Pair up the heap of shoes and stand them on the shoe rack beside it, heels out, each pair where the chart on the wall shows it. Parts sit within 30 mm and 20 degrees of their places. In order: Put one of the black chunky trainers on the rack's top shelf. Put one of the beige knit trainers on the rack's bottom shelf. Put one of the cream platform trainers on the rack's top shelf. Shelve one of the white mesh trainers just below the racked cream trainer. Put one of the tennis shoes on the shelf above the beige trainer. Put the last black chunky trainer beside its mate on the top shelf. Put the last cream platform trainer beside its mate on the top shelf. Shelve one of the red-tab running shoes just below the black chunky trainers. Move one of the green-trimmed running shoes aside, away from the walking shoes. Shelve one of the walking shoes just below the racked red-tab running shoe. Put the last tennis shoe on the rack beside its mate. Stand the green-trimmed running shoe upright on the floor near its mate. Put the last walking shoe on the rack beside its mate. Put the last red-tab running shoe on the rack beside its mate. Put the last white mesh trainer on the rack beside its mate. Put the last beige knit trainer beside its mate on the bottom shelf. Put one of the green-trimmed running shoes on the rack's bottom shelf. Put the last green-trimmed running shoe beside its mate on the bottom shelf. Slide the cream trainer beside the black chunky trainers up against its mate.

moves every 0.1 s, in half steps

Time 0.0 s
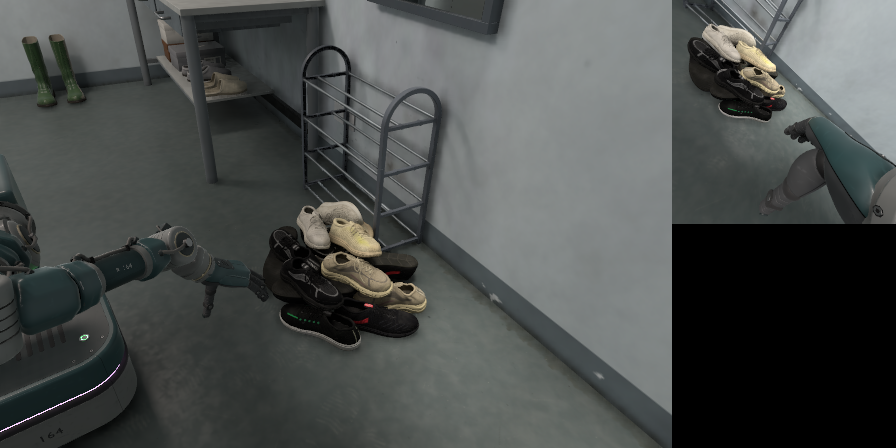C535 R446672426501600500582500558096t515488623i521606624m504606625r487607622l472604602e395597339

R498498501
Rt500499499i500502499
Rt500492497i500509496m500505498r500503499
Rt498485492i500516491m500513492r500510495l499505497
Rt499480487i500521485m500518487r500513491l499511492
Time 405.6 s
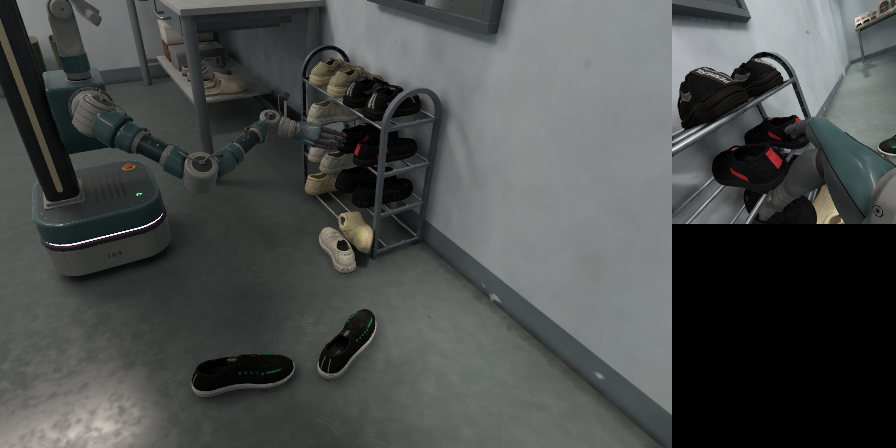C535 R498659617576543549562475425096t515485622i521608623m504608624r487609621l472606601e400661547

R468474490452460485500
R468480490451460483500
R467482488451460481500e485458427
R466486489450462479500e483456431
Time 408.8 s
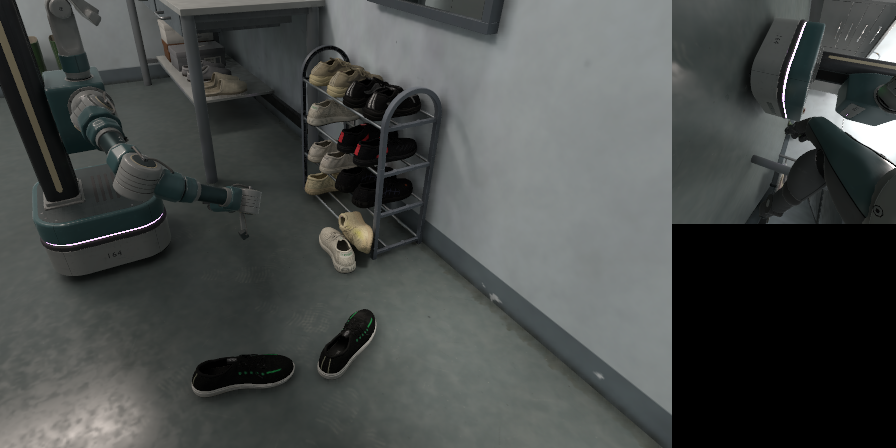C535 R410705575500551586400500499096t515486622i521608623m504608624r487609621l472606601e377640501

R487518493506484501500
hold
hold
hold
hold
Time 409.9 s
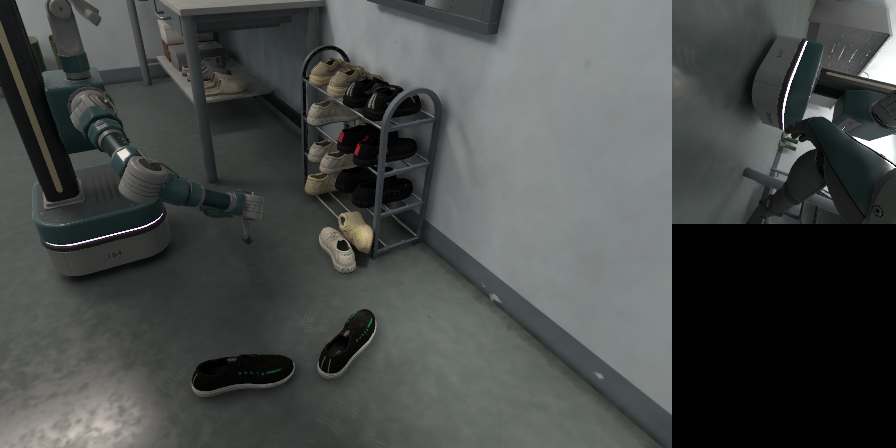C535 R407709573489547588401500487096t515486622i521608623m504608624r487609621l472606601e378642502

B502494502
R500500500 B505488504
B509480507
B513473509
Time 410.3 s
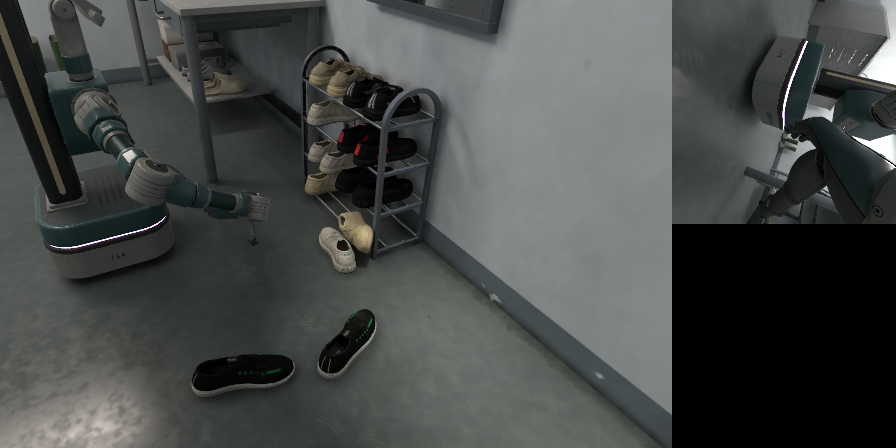C535 R413709571488547587401501486096t515486622i521608623m504608624r487609621l472606601e383642500

B516467511
B518461513
B521456515
B523451517
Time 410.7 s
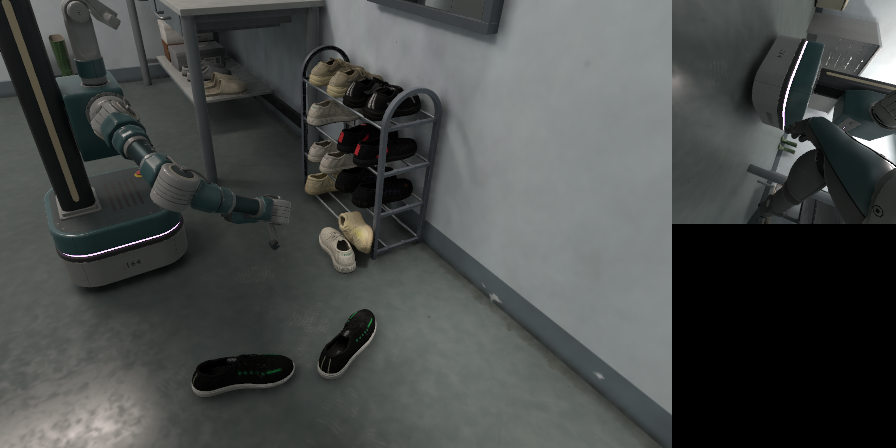C535 R429709565484547587402500482096t515486622i521608623m504608624r487609621l472606601e401642494

B525447518
B526443519
B528441520
B529440521
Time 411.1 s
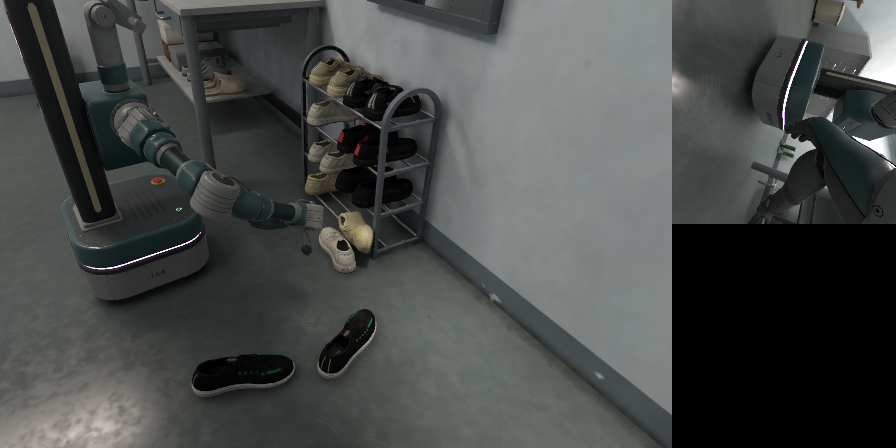C535 R449709558480547586403500477096t515486622i521608623m504608624r487609621l472606601e427642485

B529439521
B529439520
B529440520
B528442520
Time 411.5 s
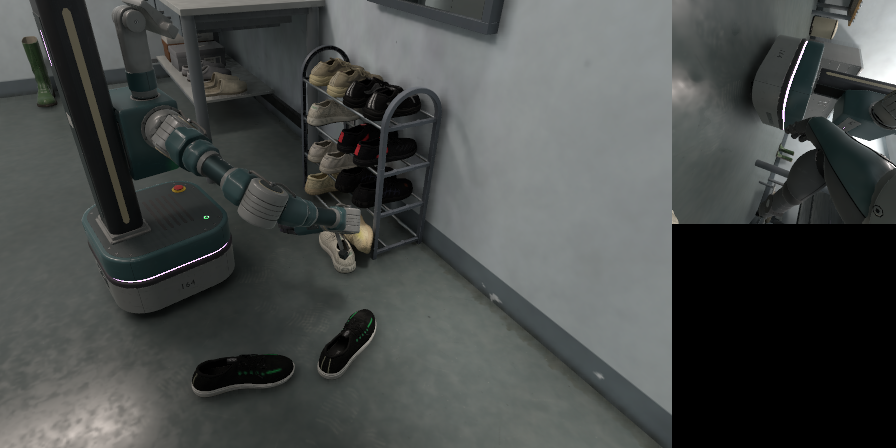C535 R478709551474547584404500471096t515486622i521608623m504608624r487609621l472606601e457642477

B526445519
B524448518
B522453516
B520457515
